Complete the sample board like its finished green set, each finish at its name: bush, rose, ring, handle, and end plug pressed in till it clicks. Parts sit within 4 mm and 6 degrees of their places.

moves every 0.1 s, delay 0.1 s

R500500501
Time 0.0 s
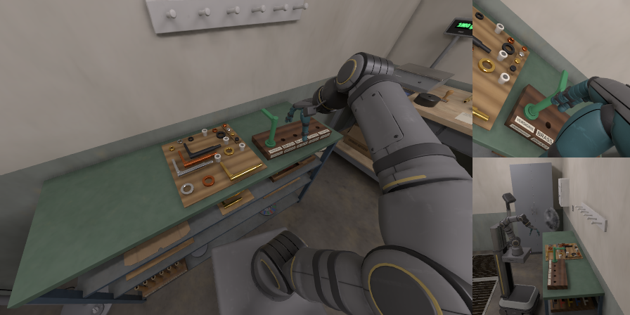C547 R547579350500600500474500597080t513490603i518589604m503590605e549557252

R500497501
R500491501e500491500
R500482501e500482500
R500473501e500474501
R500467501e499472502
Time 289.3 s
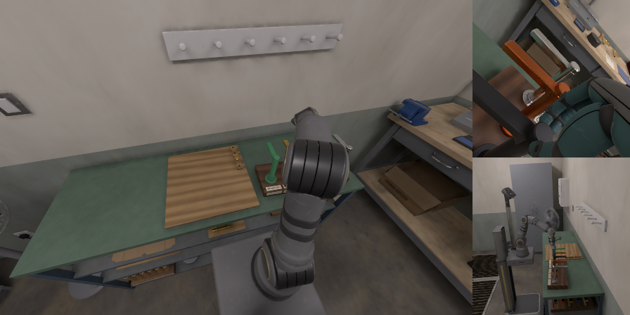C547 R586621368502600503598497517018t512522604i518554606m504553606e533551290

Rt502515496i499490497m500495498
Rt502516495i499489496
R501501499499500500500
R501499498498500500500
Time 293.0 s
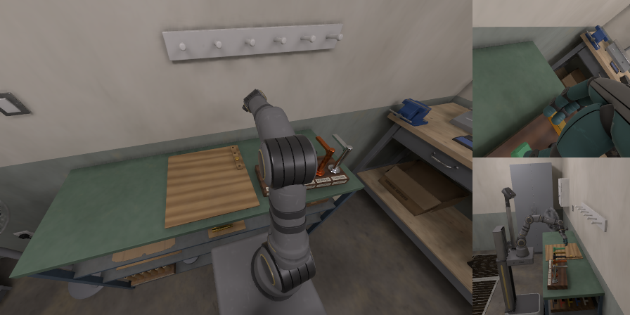C547 R538614389501600500588499548042t513512605i518567606m504567605e524554296

R455543514500487501500
R455547512500487501500
R455548511500487501500
R456548511500487501500
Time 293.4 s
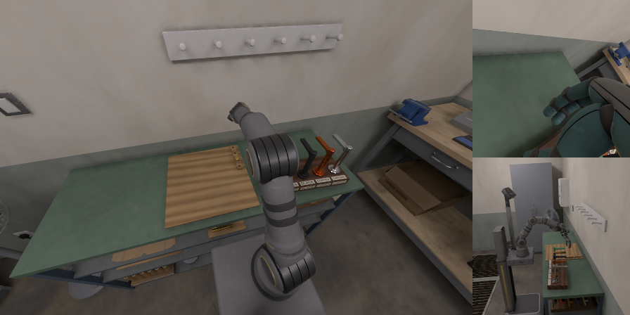C547 R523628394501600500579499561042t513512605i518567606m504567605e519558301

R456548511500487501500
R459547511500488500500
R463547509500489500500
R472542507501492501500e488519516
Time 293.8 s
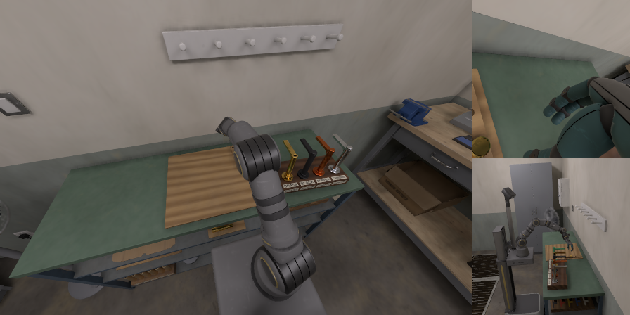C547 R509644398501600499570500572042t513512605i518567606m504567605e513564307

R484536504501495501500
R493525502
R498514501
hold
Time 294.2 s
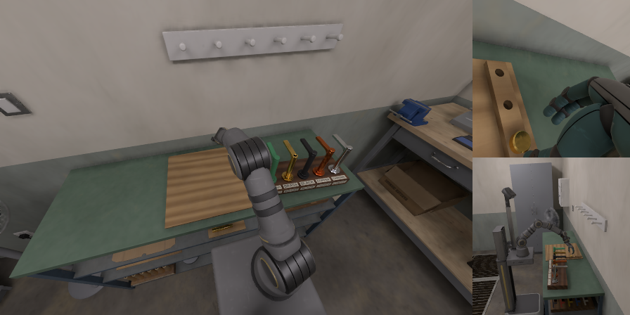C547 R503655399500600500566500575042t513512605i518567606m504567605e509570312

hold
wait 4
R501500499
hold
hold
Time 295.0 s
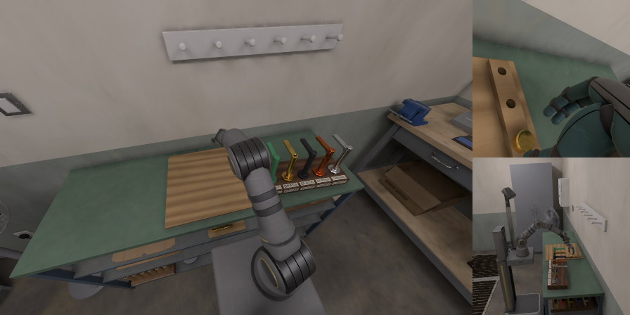C547 R503656399500600500566500576042t513512605i518567606m504567605e509570312

hold
R501507501t500504500i499497500m500497500
R501515501t500506500i499494500m500495500
R501521501t500506500
R501521501t500505500i500493500m500495500
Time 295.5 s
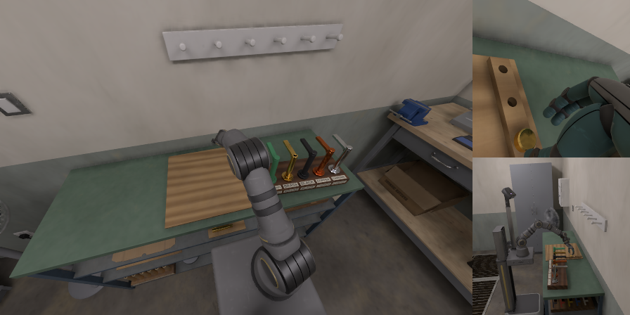C547 R503658399500600500566500576037t513515605i518564606m504565605e509571313

R501517500t500504500i500493500m499495500
R501511500t500504500i500493500m499495500
R501506500t500504500i500493500m500495500
Rt500505500i500493500m500495500
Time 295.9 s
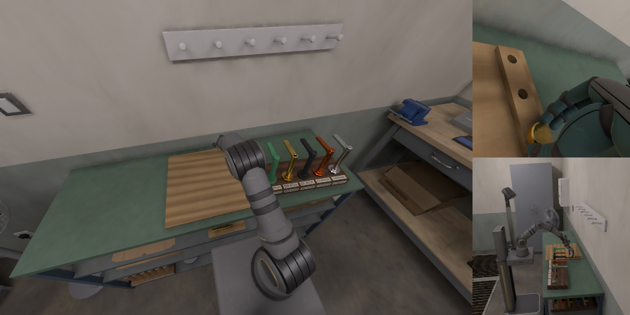C547 R503664399500600500566500576024t513520605i517556606m503559605e507574315

Rt500500499i500498499m500495500
Rm500495500
Rm500495500
Rt500504500i500495499m500500499
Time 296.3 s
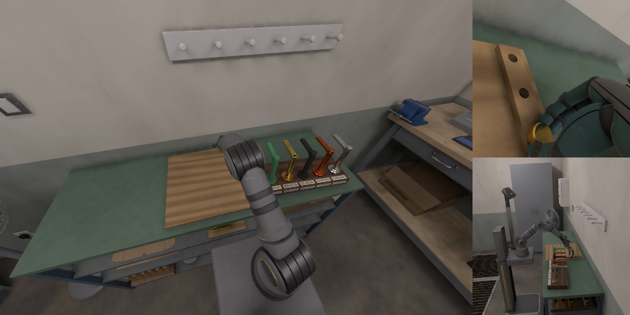C547 R503664399500600501566500576021t513520604i518554606m503553605e507574315

Rt501511498i500492498m500499499
R500499500t501517496i500488497m500497498
R501490500t501518495i499488496m500495498
R501478500i499487496
R505462497500502500500
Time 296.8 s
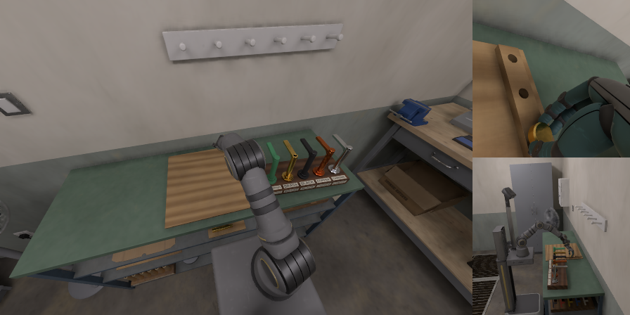C547 R503663399500600500566500576018t512522604i518553606m503553605e507574315

R510451492500504500500m501495498
R517446485500507499500t502516495
R524446480500509499500
R528447476500511499500
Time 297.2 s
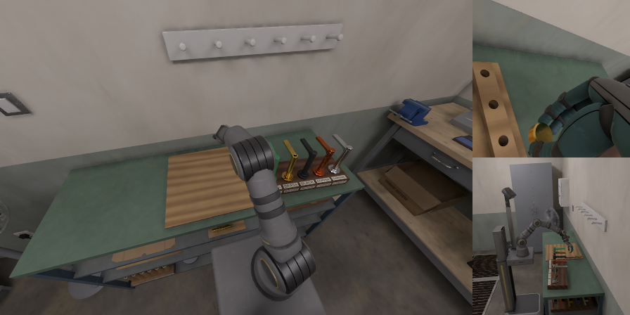C547 R507648396500600501569499572018t512522604i518553606m504552605e511567309

R531448475500513499500
R531449474500513499500
R532449474500513498500
R534451474500513498500
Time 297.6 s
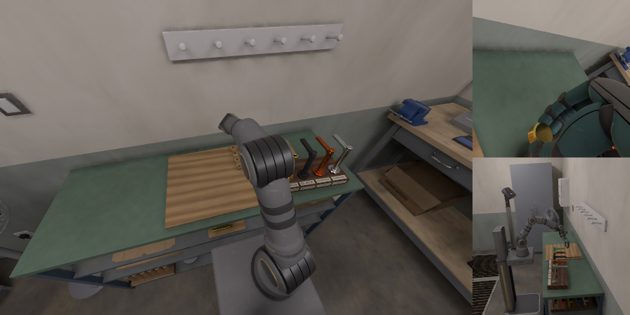C547 R517631388501600501578498562018t512522604i518553606m504552605e516558299

R538454474499514499500t503516496
R544461474499515499500
R550468475499516500500
R556477477499516500500
